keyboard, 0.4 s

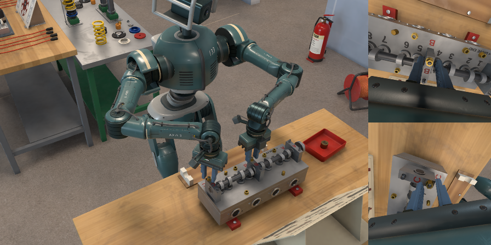R 71 985 879, 0 100 0, -89 0 46, 26. L 234 985 973, 0 100 1, 85 0 53, 26. Base. Camera 1162, -1 64 77, 100 2 0

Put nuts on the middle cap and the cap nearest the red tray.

R> d1 r18 w1 q1 L> d3 r21 w2 q4
